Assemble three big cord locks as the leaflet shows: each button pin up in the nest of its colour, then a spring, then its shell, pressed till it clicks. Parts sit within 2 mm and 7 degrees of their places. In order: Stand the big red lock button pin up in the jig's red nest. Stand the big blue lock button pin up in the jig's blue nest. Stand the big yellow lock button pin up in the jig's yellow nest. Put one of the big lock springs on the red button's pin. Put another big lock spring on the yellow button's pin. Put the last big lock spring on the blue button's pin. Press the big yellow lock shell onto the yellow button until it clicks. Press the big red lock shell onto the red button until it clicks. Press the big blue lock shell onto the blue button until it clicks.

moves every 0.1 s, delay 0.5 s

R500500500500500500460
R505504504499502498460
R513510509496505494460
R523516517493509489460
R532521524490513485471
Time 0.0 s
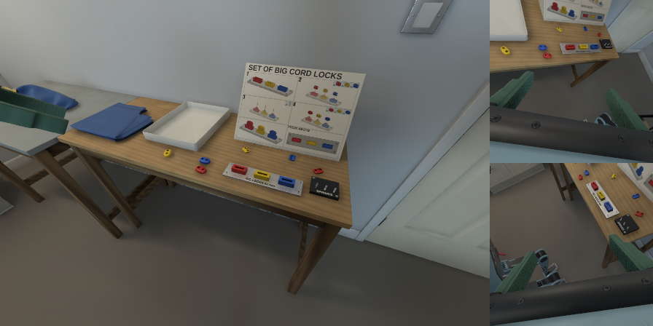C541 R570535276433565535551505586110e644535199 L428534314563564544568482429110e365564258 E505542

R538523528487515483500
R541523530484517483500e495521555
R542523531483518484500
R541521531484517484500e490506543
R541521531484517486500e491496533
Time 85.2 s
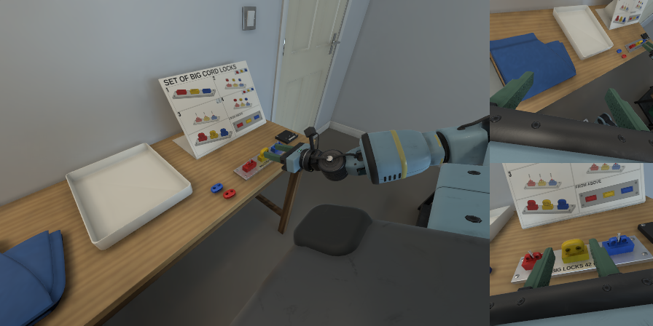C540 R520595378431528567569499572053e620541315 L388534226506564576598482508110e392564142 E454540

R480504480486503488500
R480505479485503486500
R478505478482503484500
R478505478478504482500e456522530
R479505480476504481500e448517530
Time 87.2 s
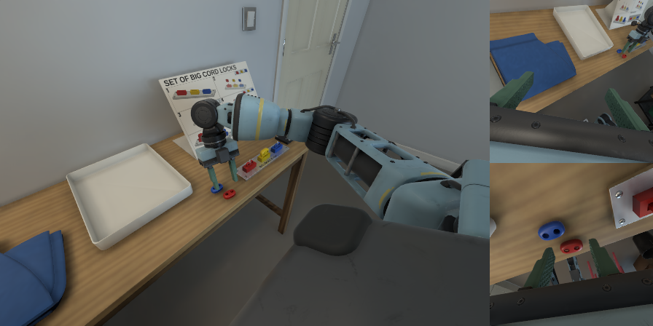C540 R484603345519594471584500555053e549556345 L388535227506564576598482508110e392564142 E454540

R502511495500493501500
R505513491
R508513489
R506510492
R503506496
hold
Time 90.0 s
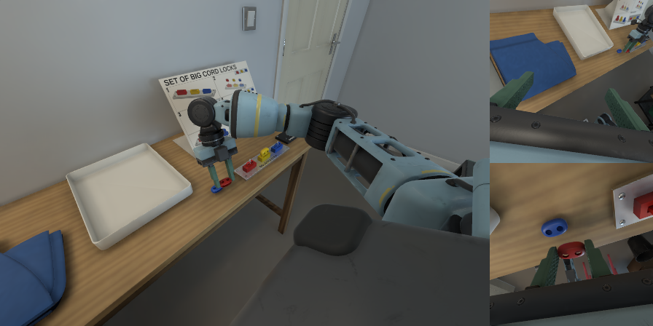C540 R483599346519595475580500561040e550551346 L388535227506564576598482508110e392564142 E454540

R513500517522497519500
R512500517522497520500
R512500517522497520500
R512500517522498519500
R512500517522498519500
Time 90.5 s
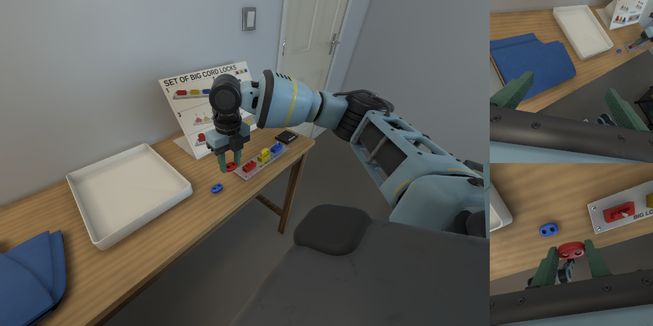C540 R489590353491599509577501564040e570547345 L388535227506564576598482508110e392564142 E454540

R512500517522497519500
R511500516521497519500
R510500514518498517500
R508501512516498514500
R507502511514498512500
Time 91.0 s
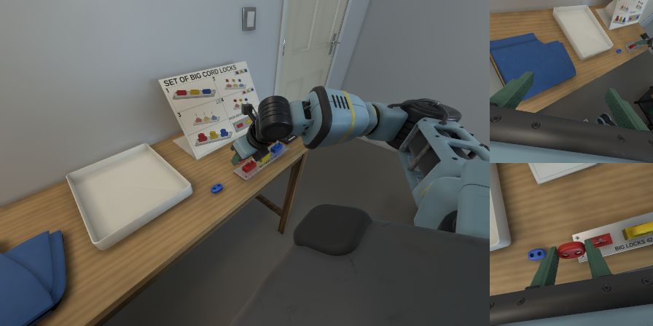C540 R495590362456577546573501568040e597548335 L388535227506564576598482508110e392564142 E454540

R506504509511498510500
R504505506507499507500
R502502503504500504500
hold
R500499500500500500500
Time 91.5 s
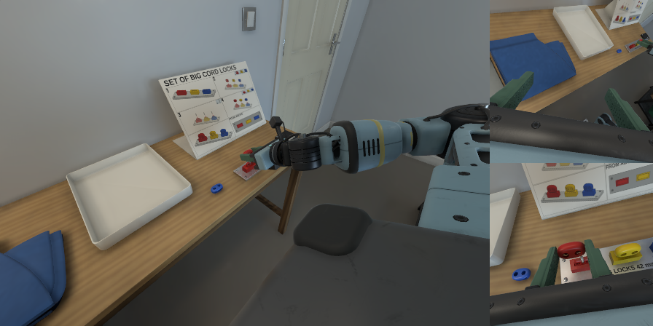C540 R500591369436543563570500571040e610545326 L388535227506564576598482508110e392564142 E454540

hold
hold
R499501500
R499504500
R500506500
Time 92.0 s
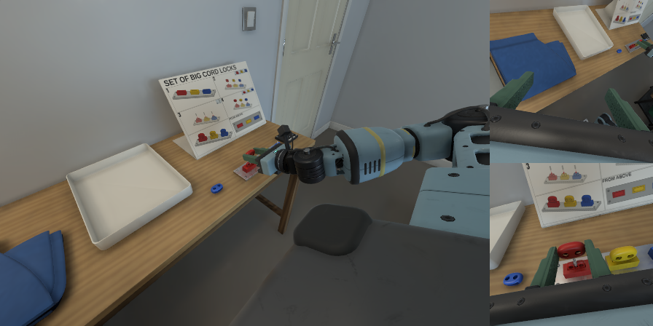C540 R502592371432534565569500572040e610546325 L388535227506564576598482508110e392564142 E454540

R500505500
R500504500
R500504500
R500504500
R500505500
R500506500
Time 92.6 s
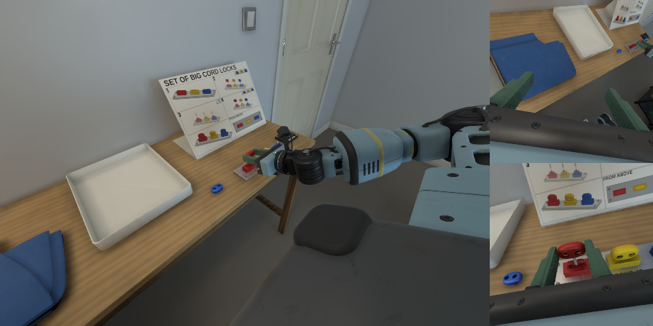C540 R501594371432534565569500572040e610546326 L388535227506564576598482508110e392564142 E454540

R500506500
R500505499
R500505500
R500505500
R500506500
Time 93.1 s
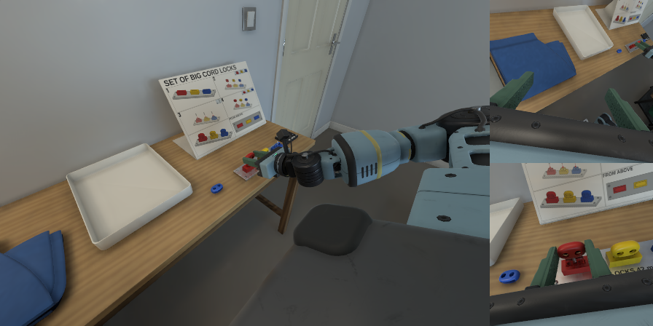C540 R501596371432534565569500572040e609547326 L388535227506564576598482508110e392564142 E454540

R500506500
R500504500
hold
hold
hold
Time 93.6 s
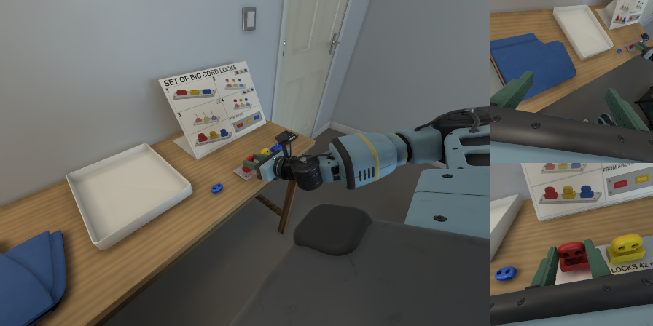C540 R501599371432534565569500572040e608548327 L388535227506564576598482508110e392564142 E454540

hold
hold
R500505500
R500510500
R501514500
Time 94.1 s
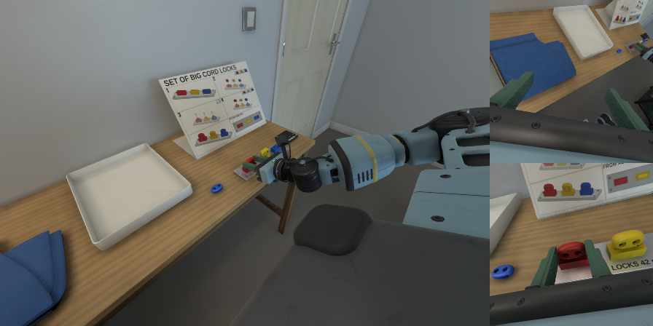C540 R501601371432534565569500572040e608548327 L388535227506564576598482508110e392564142 E454540

R501517500
R501518500
hold
hold
R501508499
